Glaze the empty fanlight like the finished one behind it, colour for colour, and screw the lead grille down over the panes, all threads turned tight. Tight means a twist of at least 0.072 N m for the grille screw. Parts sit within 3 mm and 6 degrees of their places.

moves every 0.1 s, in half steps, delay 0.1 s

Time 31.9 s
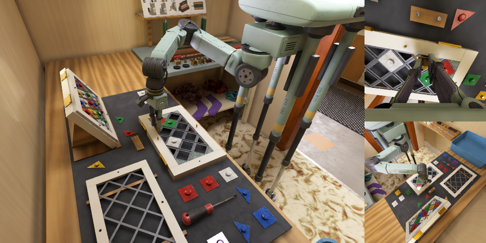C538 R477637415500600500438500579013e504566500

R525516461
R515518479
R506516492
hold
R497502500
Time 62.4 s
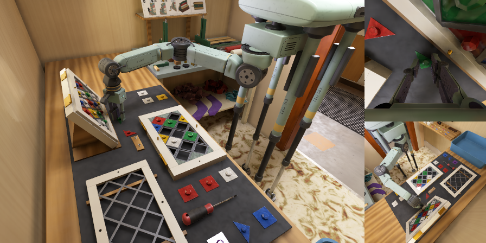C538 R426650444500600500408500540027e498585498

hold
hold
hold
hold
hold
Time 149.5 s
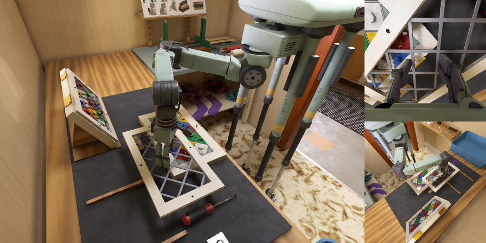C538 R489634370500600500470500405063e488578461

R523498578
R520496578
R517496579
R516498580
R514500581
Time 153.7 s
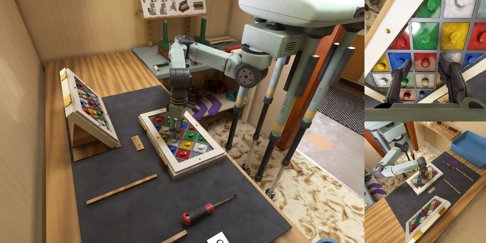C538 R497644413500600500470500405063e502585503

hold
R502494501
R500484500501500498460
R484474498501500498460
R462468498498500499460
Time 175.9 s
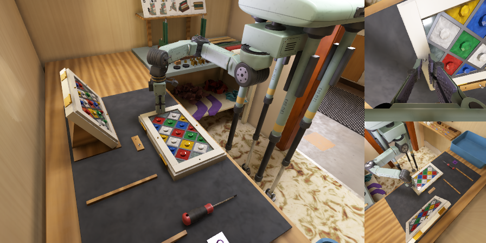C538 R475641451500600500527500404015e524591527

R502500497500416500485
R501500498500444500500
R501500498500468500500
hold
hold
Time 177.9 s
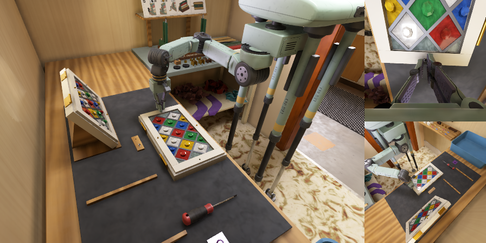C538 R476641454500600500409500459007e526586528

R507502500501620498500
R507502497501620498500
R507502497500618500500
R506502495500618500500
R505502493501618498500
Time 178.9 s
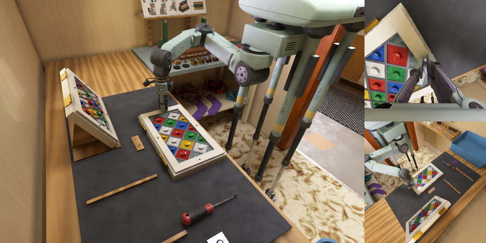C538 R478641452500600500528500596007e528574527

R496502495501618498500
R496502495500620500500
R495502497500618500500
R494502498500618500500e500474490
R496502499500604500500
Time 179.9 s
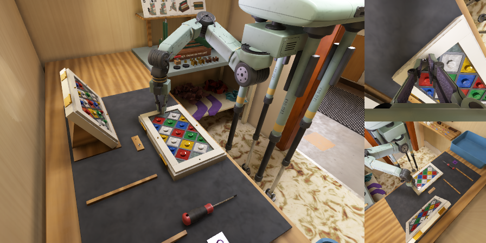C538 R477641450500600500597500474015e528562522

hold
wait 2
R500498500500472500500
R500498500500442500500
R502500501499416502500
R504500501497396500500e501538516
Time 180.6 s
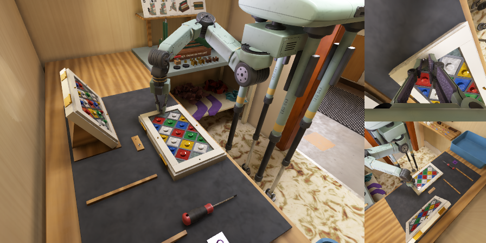C538 R477641450500600500600500503015e528565524

R508500503500386500500
R507500505500382500500
R505500503500382500500
R504500505500384500500
R501500506499384502500
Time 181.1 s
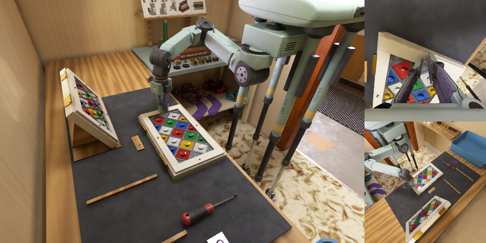C538 R478641451500600500547500588015e528573527

R500500507499384502500
R501502506500384500500
R498502506500382500500
R497500505500382500500e498530506
R497500505499382502500
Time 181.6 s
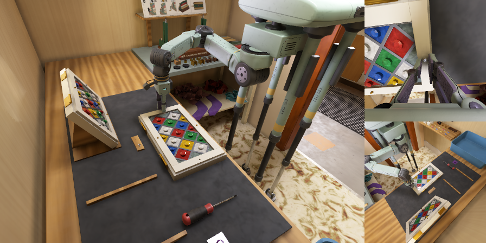C538 R478641453500600499453501588015e528579528

R495500504499382502500
R493500503500384500500
R493500500502380501500
R493500500500380500500
R494500498499382502500
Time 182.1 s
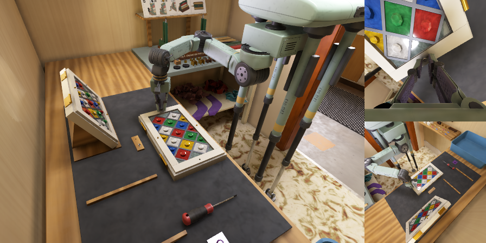C538 R476641454500600500401500489015e527586528

R494500498499382502500
R496500495500380500500
R496500495500382500500
R497500493499384502500
R497500493499382502500
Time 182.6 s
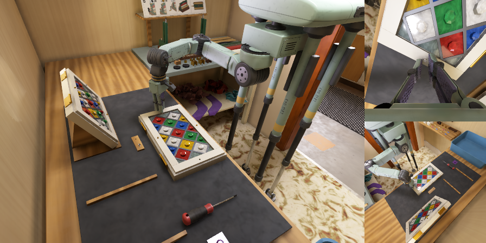C538 R475641453500600499454500411015e525589528

R500500493502384501500e492518497
R502500494502386501500
R503500495500396500500
R502500497500416500485
R501500498500444500500
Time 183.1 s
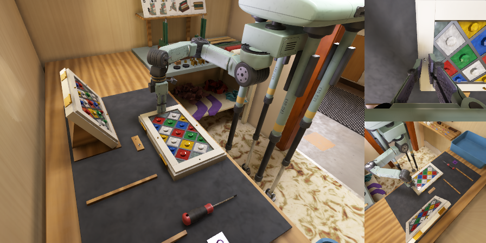C538 R475641451500600500553500415015e524593527

R501500498500472500500
R501500498500488500500
hold
hold
hold
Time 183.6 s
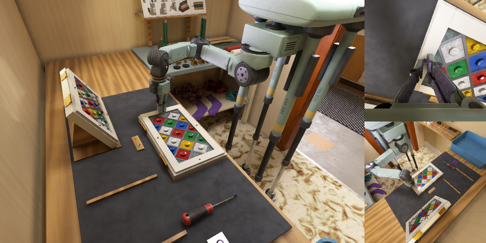C538 R476641451500600500575500434008e523593526

hold
R499500502500528500500
R498502503500558500500
R497502505500586500500
R498502506500604500500
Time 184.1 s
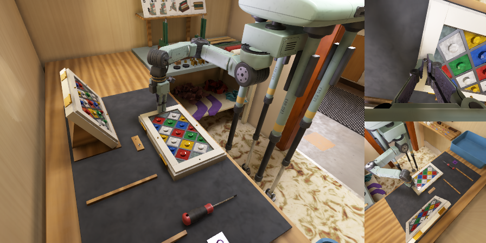C538 R475641451500600500553500415007e524592527

R498502506500612500500
R500502507500618500500e508494506
R501502506500618500500
R503502507501618498500
R504502505501616498500
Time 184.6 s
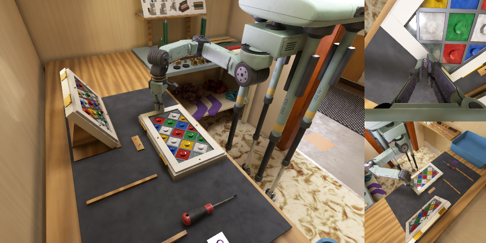C538 R475641453500600500462499408007e525590528

R504502505501620498500
R505502503500618500500
R506502502500620500500e506488502
R507502500501620498500
R506502499501620498500
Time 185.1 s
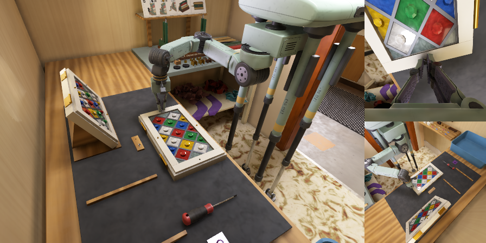C538 R477641454500600500401500490007e527586529

R506502499500618500500
R505502496500616500500
R503500495501618498500
R502500494501618498500e498480496
R502500494500618500500
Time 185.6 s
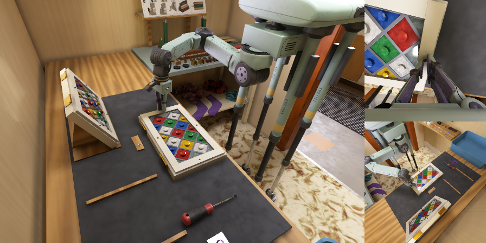C538 R478641453500600500446500584007e528580528

R499500494500618500500
R499500494500618500500
R497500493500620500500
R496500495500618500500e499476492
R495500497500618500500
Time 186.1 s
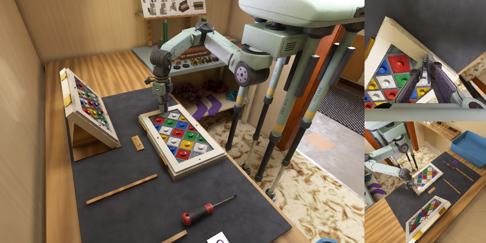C538 R478641451500600500549500587007e528573527

R494500498500620500500
R494500498500614500500
R493500500500604500500
R494500501500586500510e500482493
R497500500500556500507
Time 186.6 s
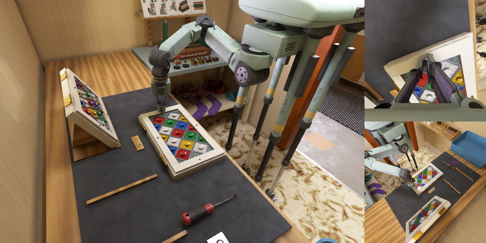C538 R477641450500600500600500501007e528565524

R497500500500530500500
R500500500500512500500
R500500500
hold
hold
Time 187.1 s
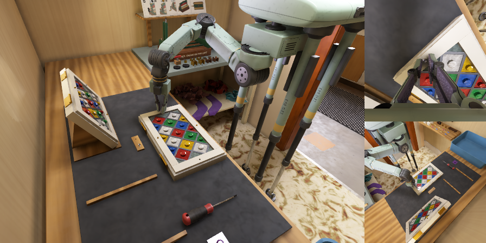C538 R476641451500600500596500474015e528564523

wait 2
R501500498498472499500
R504500498498442499500
R506500499500414500500
R506500502502396501500
R506500502500386500500
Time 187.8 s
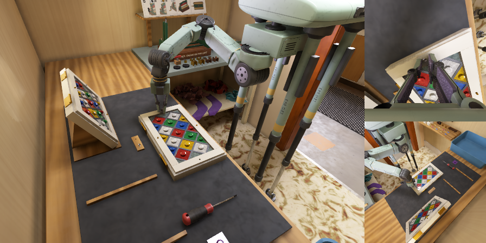C538 R477641450500600499599500511014e528567524

R507500505500382500500
R504500505500382500500e499536512
R504500505500382500500
R504502505500382500500
R501502506500382500500
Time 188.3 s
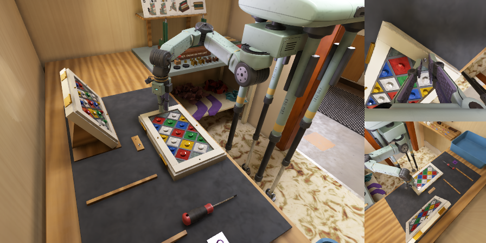C538 R478641451500600500538500593014e528575527

R498500506499380502500
R498500506497380500500
R498500506500384500500
R495500504500382500500
R495500504500382500500
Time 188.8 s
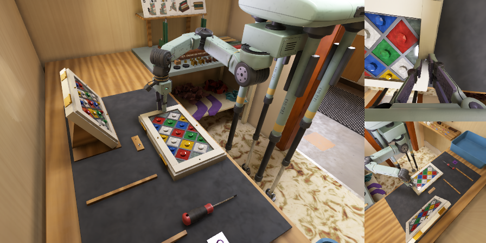C538 R478641453500600500428500569014e528582528

R493500503500382500500e494528501
R493500503499380502500
R493500500499382502500
R494500498500384500500
R495500497500382500500
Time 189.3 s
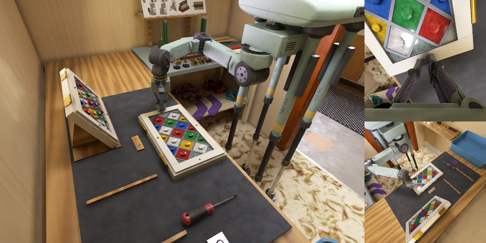C538 R476641454500600500403500478014e527587529

R495500497500382500500
R496500495500382500500
R497500493499382502500
R497500493499380502500
R500500493500382500500
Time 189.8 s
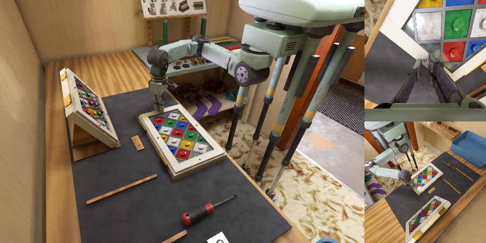C538 R475641452500600500475500403014e525591527

R502500494500384500500
R503502495500396500500
R502500497500414500485e496516499
R502500497500442500500
R501500498500470500500
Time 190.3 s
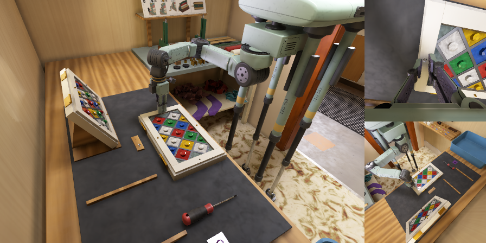C538 R476641451500600500565500424014e523594526

hold
R500500500500498500500
hold
hold
hold
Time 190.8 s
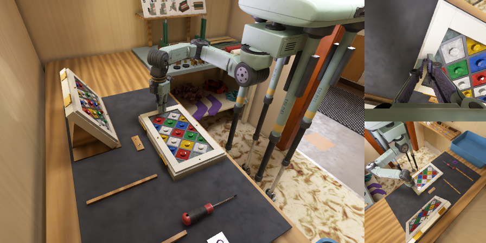C538 R476641451500600500575500434008e523594526

hold
R500500500500528500500
R499498502500558500500
R498498503500586500500
R498498506500604500500
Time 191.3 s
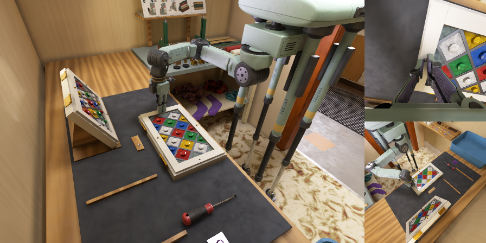C538 R476641451500600500560500420007e523594526

R498498506500612500500
R501498506500616500500
R501498506500620500500
R504498505501616498500e505492503
R504498505501616498500
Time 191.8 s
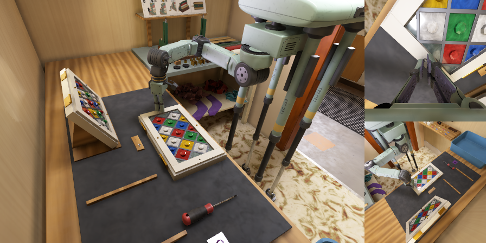C538 R475641453500600500462500407007e525590528

R505498503501620498500
R506498502500620500500
R506498502500616500500
R507498500500620500500
R506498499500618500500
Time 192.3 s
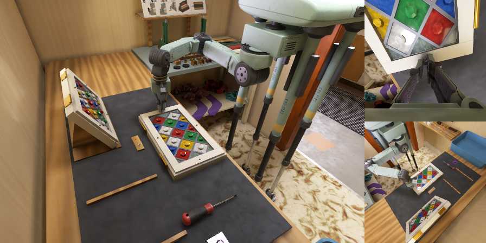C538 R477641454500600500400500490007e527587529

R507498497501618498500
R505498496501616498500e500482497
R505498496500616500500
R505498493500620500500
R502498494500616500500
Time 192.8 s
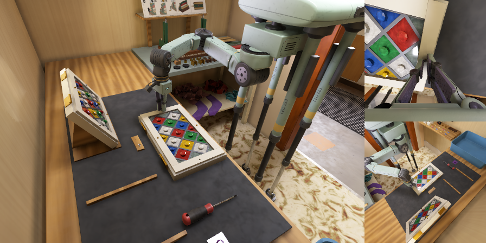C538 R478641453500600500446500584007e528581528

R502498494500620500500
R500498493500620500500e497478493
R499498494500620500500
R497498493500620500500
R496498495498620499500
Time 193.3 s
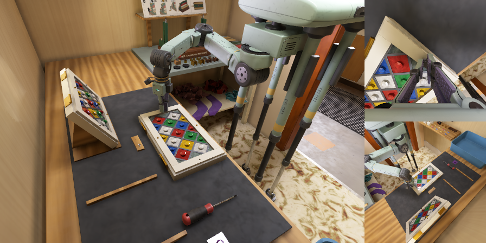C538 R478641451500600500548500588007e528575527

R495498497498616499500
R495498497500614500500e498474489
R496498499500602500500
R496498499500586500510
R497498500500558500507
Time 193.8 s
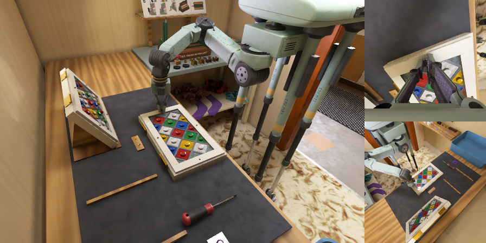C538 R477641450500600500600500502007e528567524

R498498499500530500500
R499500502500512500500
hold
hold
hold
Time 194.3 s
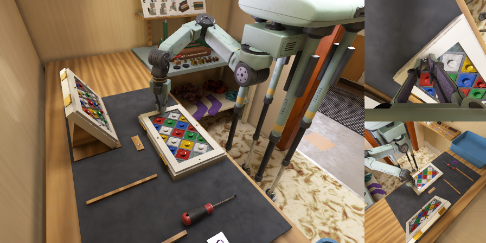C538 R476641450500600500596500474015e528565524

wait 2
R499488494501498498503
R497478488
R490476469500490500500
R483480448500478500500
R479486433500466500500
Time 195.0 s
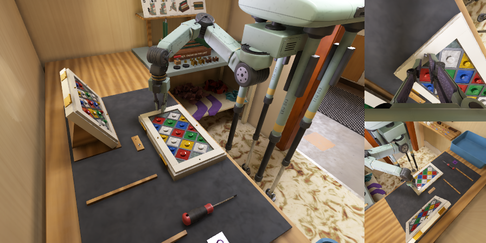C538 R475638447500600500597500477018e526563521

R478494430500456500500
R477498429500430500500
R476500427500404500500e440534453
R477500429498394499500
R478500428497392500500
